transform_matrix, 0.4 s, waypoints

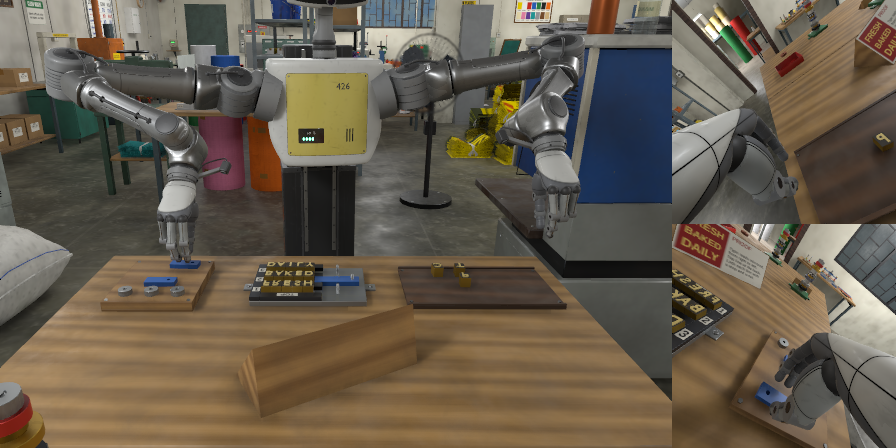R 447 -348 55, 2 0 -100, 98 -21 2, 28, tips 15 28 134, 26 72 135, 7 73 135, -11 44 71. L 604 371 132, 0 0 -100, -100 9 0, 14, tips 15 -29 134, 16 -73 136, 7 -47 80, -11 -43 71. Base. Camera 1478 -184 478, -93 14 -34, 15 99 0
right matrix: 0.208 0.978 0.019 0.447 0.978 -0.208 -0.003 -0.348 0.001 0.019 -1.000 0.055; gripper: 0.028; thumb: 0.015 0.028 0.134; index: 0.026 0.072 0.135; middle: 0.007 0.073 0.135; ring: -0.011 0.044 0.071
left matrix: -0.090 -0.996 0.003 0.604 -0.996 0.090 -0.004 0.371 0.004 -0.003 -1.000 0.132; gripper: 0.014; thumb: 0.015 -0.029 0.134; index: 0.016 -0.073 0.136; middle: 0.007 -0.047 0.080; ring: -0.011 -0.043 0.071
base: 0.000 0.000 0.000

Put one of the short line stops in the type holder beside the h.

right matrix: 0.199 0.980 0.018 0.447 0.980 -0.199 -0.003 -0.348 0.000 0.019 -1.000 0.032; ring: -0.011 0.044 0.072
left matrix: -0.090 -0.996 0.003 0.604 -0.996 0.090 -0.004 0.371 0.004 -0.004 -1.000 0.132; index: 0.016 -0.072 0.136; ring: -0.011 -0.043 0.072
